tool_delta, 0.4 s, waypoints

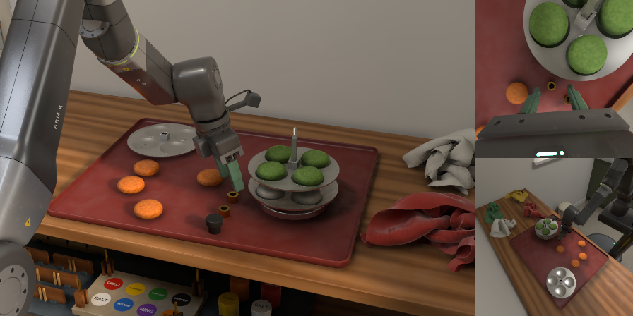R -17 638 1117, 25 96 11, 43 -1 -90, 53. Base. Camera 702, 0 47 88, 100 1 0

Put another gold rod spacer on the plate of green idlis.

R501494515502504496494 B499500500
